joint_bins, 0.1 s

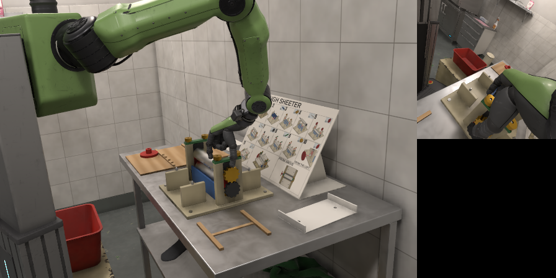R joints -55 124 106 37 50, 361 -287 167, -5 8 -100, 3 100 8, 47, tips 15 4 125, 15 89 126, 6 44 74, -10 40 66. Torso joints 828. Base. Camera -405 -982 533, 69 67 -28, 68 -73 -6

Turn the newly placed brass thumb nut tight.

128 129 127 128 129 125 128 128 128 128 128 128 128 128 128 128 128 128 128 128 128 128
